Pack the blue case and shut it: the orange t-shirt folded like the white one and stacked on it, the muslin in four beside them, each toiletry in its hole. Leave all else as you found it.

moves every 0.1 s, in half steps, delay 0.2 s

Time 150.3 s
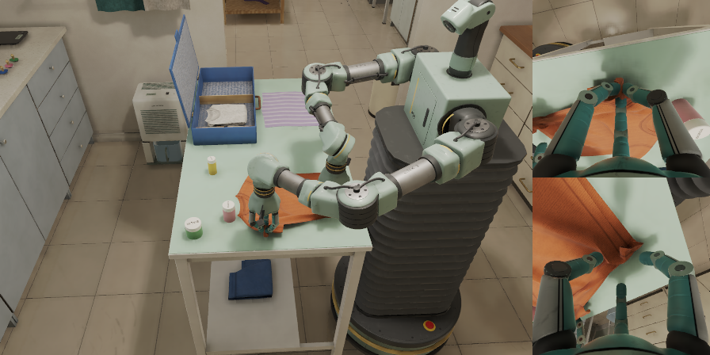C542 R549741488500600500547500412060t500462647i533519647m467519647e540669557 L497745467500600500409500459002t500509648i508496648m492495649e554678425

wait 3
L502482504
hold
hold
L503478502
L503474502
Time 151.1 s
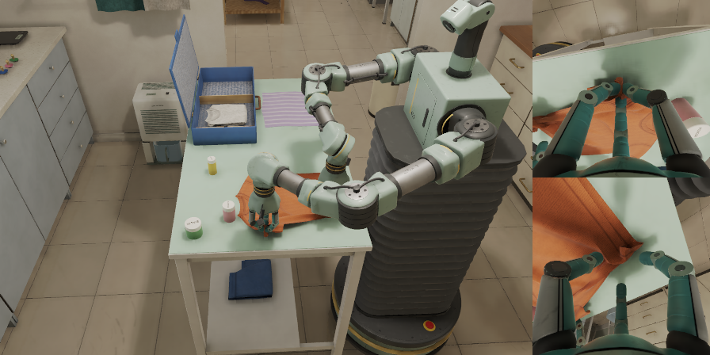C542 R549741488500600500547500412060t500462647i533519647m467519647e540669557 L497744467500600500409501459002t500509648i508496648m492495649e554677425

L503472502
L503472502
hold
hold
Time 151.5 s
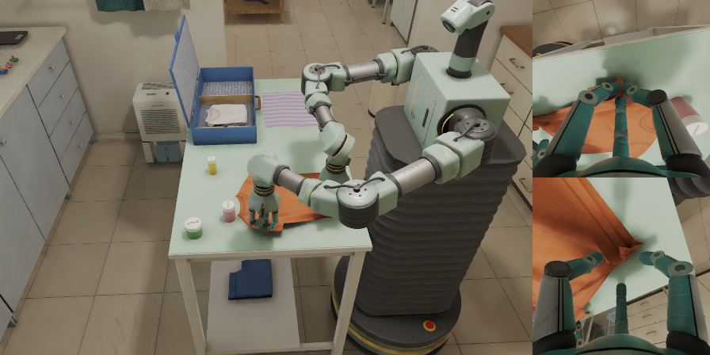C542 R549741488500600500547500412060t500462647i533519647m467519647e540669557 L497743467500600500409500459002t500509648i507496648m492495649e554676425

hold
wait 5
L502474504
L502470504
L502468504
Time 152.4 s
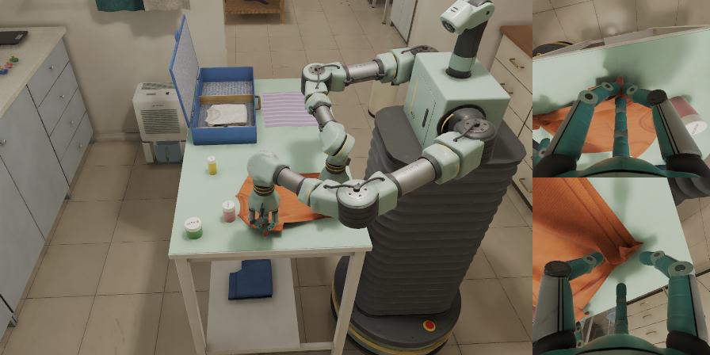C542 R549741488500600500547500412060t500462647i533519647m467519647e540669557 L497743467500600501409501459002t500509648i508496648m492495649e554676425

L502466504
hold
Li462521461
hold
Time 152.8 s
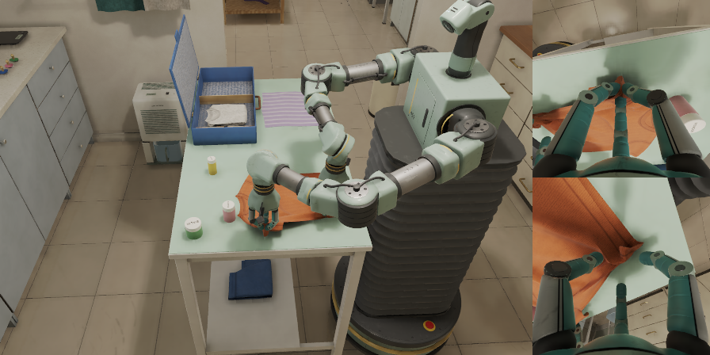C542 R549742488501600500547500412060t500462647i533519647m467519647e540669557 L497742467501600500409501459002t500509648i508496648m492495649e554676425

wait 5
L502470504
L502468504
L502464504
L502460504
L502458504
hold
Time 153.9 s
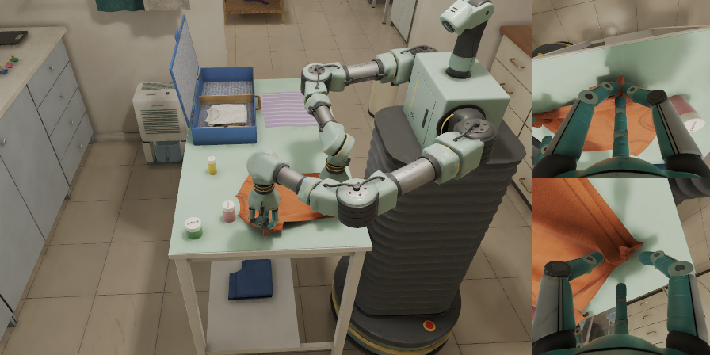C542 R549741488500600500547500412060t500462647i533519647m467519647e540669557 L497742467501600500409501459002t500509648i508496648m493494649e554675425

hold
hold
hold
hold
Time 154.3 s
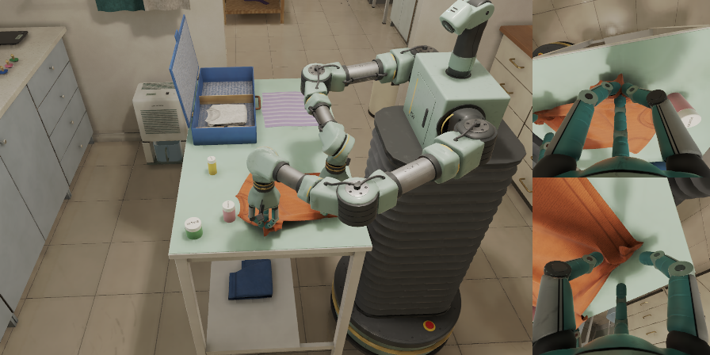C542 R549741488500600500547500412060t500462647i533519647m467519647e540669557 L497740467501600500409501459002t500509648i509496649m494494648e554674424

hold
L502470504
L502466504
L502462504
L502460504
hold
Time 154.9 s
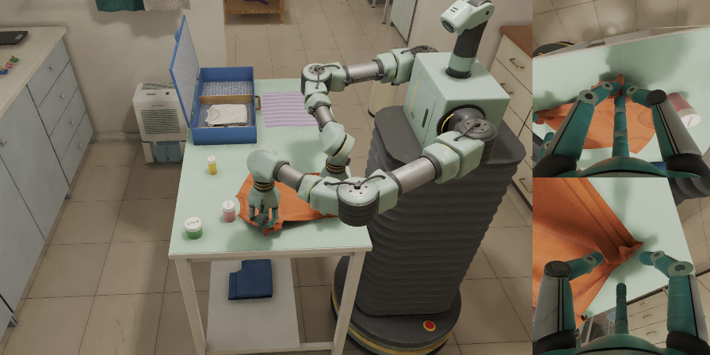C542 R549742488500600500547500412060t500462647i533519647m467519647e540669557 L497739467501600500409501459002t500509648i509496649m494494648e554674425

Li460522460
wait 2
Li460522459
L502464504
L502460504
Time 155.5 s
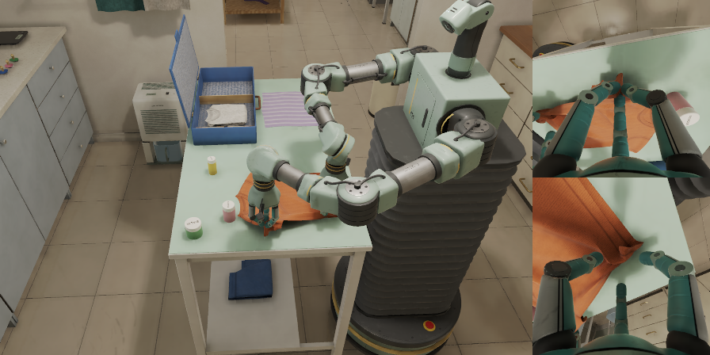C542 R549742488500600500547500412060t500462647i533519647m467519647e540669557 L497739467501600500409501459002t500508648i509496649m495494648e554673424

L502456504
L501454506
L501454506
hold
L503456507
